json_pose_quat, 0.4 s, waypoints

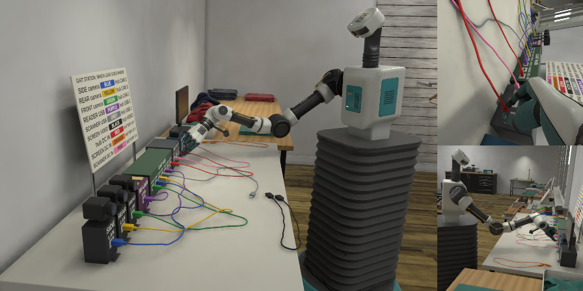R 719 -337 851, 57 -32 -76, 49 87 0, 0, tips 15 36 124, 16 57 126, 7 45 63, -10 42 56, -22 42 51. Base. Camera 1192 1078 1325, -39 -88 -28, -92 40 2
{"arm": {"position": [0.719, -0.337, 0.851], "rotation": [0.335, 0.236, 0.908, -0.089], "gripper": 0.000, "thumb": [0.015, 0.036, 0.124], "index": [0.016, 0.057, 0.126], "middle": [0.007, 0.045, 0.063], "ring": [-0.010, 0.042, 0.056], "little": [-0.022, 0.042, 0.051]}, "base": [0.000, 0.000, 0.000]}

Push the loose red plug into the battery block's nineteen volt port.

{"arm": {"position": [0.721, -0.338, 0.853], "rotation": [0.339, 0.238, 0.906, -0.091], "thumb": [0.017, 0.050, 0.119], "index": [0.018, 0.043, 0.121], "middle": [0.007, 0.044, 0.063], "little": [-0.021, 0.042, 0.050]}}
